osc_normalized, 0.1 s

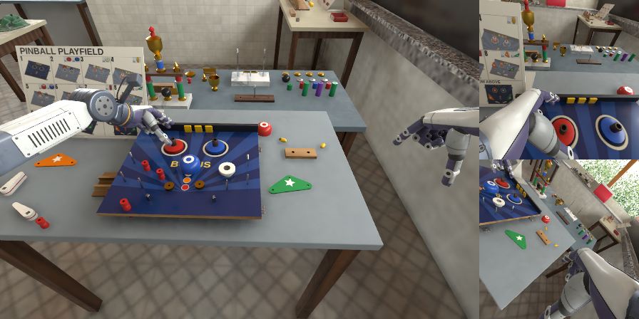R 383 -445 1007, 0 0 -100, 99 10 0, 72, tips 15 -12 123, 15 106 123, 6 43 75, -10 40 66, -21 39 59. L 731 66 899, -11 -61 -79, -99 -1 14, 96, tips 15 12 123, 24 -105 124, 6 -106 125, -10 -40 66, -21 -40 59. Base. Head -13 44. Camera 130 -18 1334, 70 -16 -70, -22 -98 0

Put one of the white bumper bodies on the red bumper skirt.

[0.000, 0.000, 0.000, 0.000, 0.000, 0.000, -0.50, 0.000, 0.000, 0.000, 0.000, 0.000, 0.000, 0.000, 0.000, 0.000, 0.000, 0.000, 0.000, 0.000, 0.000, 0.000, 0.000, -0.001, 0.044, 0.000, 0.000, 0.000, -0.76, 0.000, -0.104, 0.011, -0.001, 0.078, 0.006, 0.001, 0.078, 0.000, 0.000, 0.000, 0.000, 0.000, 0.000, 0.000, 0.000, 0.000, 0.000, 0.000, 0.000]
